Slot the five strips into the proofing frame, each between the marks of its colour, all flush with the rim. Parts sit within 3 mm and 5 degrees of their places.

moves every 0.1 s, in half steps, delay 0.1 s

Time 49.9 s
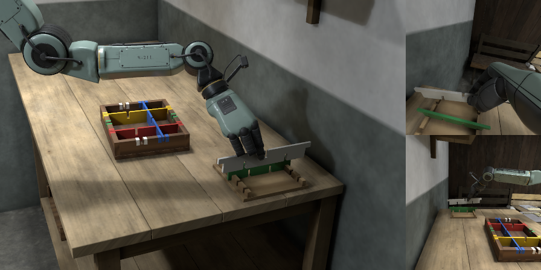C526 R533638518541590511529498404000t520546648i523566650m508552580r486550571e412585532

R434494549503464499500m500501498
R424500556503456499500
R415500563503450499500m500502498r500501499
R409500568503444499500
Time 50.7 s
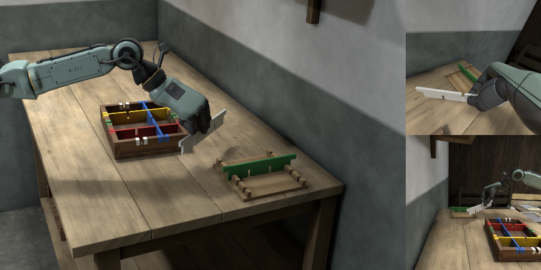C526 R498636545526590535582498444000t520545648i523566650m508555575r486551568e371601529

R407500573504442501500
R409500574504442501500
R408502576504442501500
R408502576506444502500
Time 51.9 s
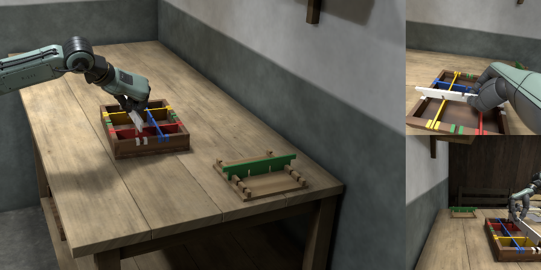C526 R453638580494589546599499516000t520545648i523566650m508555575r486551568e345601524

hold
R500504500502502501500
R501510498504506501500
R501518496504506501500
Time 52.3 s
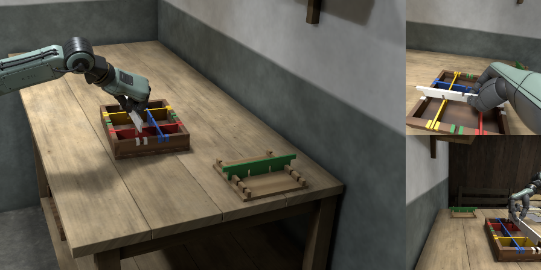C526 R453639580494588546599499515000t520546648i522566650m508555575r486551568e345601524

R501522498501504503500
R500522500
R500520500
R500514500
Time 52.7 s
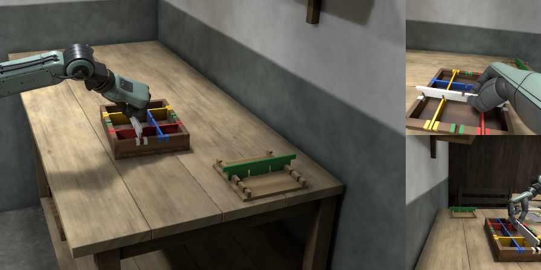C526 R453643579494588548599500512000t520546648i522566650m508555575r486551568e344601524

R500504500
hold
hold
hold
R500502500501498498500
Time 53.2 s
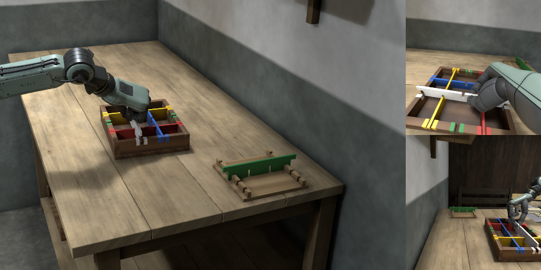C526 R453645579494588548599500512000t520546648i522566650m508555575r486551568e344601524

R500504500500496496500
R500506500
R500508500
R500510500
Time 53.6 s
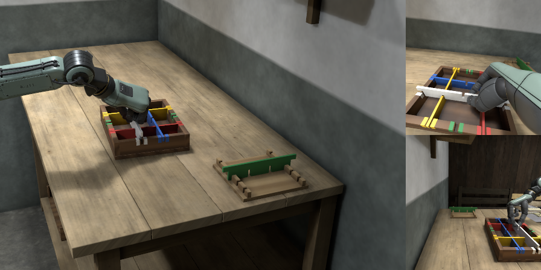C526 R453646579495588547599499514000t520546648i522566650m508555575r486551568e344601524

R500510500
R500510500
R500510500
R500510500
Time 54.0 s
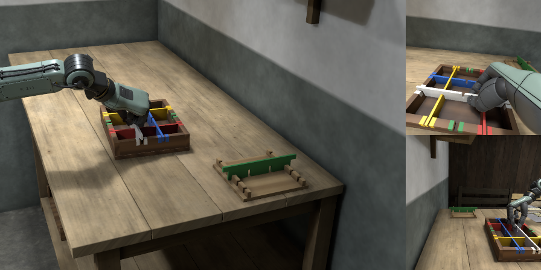C526 R453649579495588547599499514000t520546648i522566650m508555575r486551568e343601524

R500510500
R500510500
R498510499
hold
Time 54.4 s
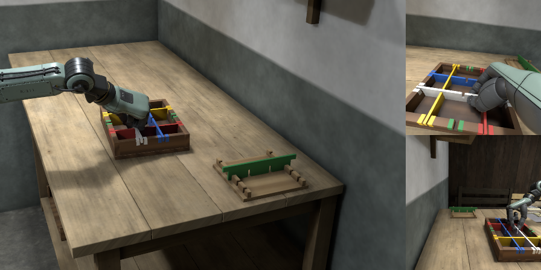C526 R453651579495588547599498514000t520546648i522566650m508555575r486551568e343601524

R500502500
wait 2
Rt502507498i501493497
Rt501503499i500497499
Rt500499500i500501500
hold
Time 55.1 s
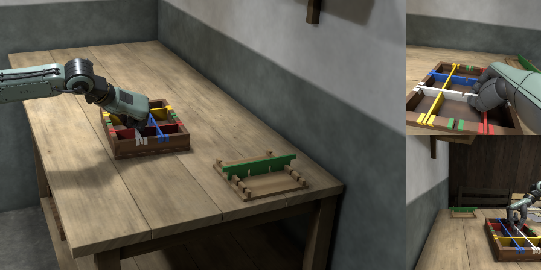C526 R453651579495588548599498514000t520545648i522567650m508555575r486551568e343601524

Rt500499500i500501500
Rt500499500i500501500
Rt500498500i500502500
Rt500497500i499503500
Rt500498500m500500501r500500501
Ri499503500m500501504r500498505
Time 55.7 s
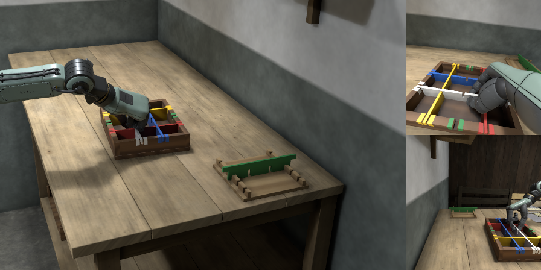C526 R453651579495588547599499514001t520542648i522569650m508555575r486551568e343601524

Rt500499500m500499506r500499506
Rm500498509r500499506
Rm500499505r500499506
Rm500500503r500499506
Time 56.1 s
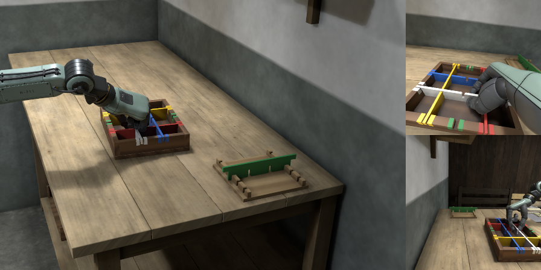C526 R453651579495588547599499514003t520541648i521572650m508553583r486550574e343601524

Rm500500503r500499504
R500498500m500500503r500499502
R500480500
R501458498m500500502
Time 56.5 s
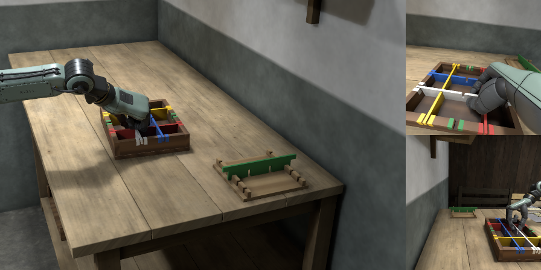C526 R453651579495588547599499514003t520541648i521572650m508553587r487548579e343601524

R514434491497506497500m500500502
R536418480495516492500
R552436471492528486500m500499502
R561468464491540479500
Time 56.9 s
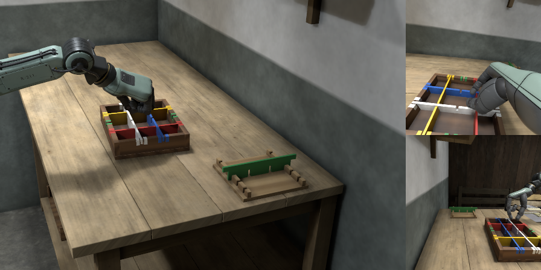C526 R459636576503589545600494505003t520541648i521572650m508553589r487548579e344601524

R565486461492544477500
R567494462494544478500
R568498462498544478500
R572502459500544478500
